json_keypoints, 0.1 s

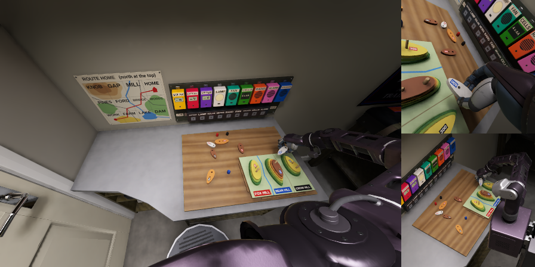R 358 -533 117, 1 0 -100, 93 36 0, 22, tips 13 21 104, 17 56 105, 4 55 105, -10 52 103, -24 52 92. Base. Head -17 50. Camera 124 -27 682, 62 -19 -77, -29 -96 0
{"arm": {"points": [357.2, -532.4, 236.7, 338.5, -540.4, 116.6, 377.4, -525.2, 116.8], "thumb": [13.2, 21.2, 104.4], "index": [17.4, 55.8, 105.3], "middle": [3.7, 55.3, 105.2], "ring": [-10.4, 51.6, 102.5], "little": [-23.6, 52.1, 91.8]}, "base": [0.0, 0.0, 0.000], "head": [-0.297, 0.871]}

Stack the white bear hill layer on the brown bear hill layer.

{"arm": {"points": [349.0, -521.9, 245.0, 337.3, -528.8, 125.1, 360.4, -514.8, 125.0], "thumb": [12.8, 39.2, 99.3], "index": [17.7, 45.5, 102.4], "middle": [4.0, 50.0, 103.3], "ring": [-10.2, 49.5, 101.9], "little": [-23.6, 52.0, 91.8]}, "base": [0.0, 0.1, 0.000]}
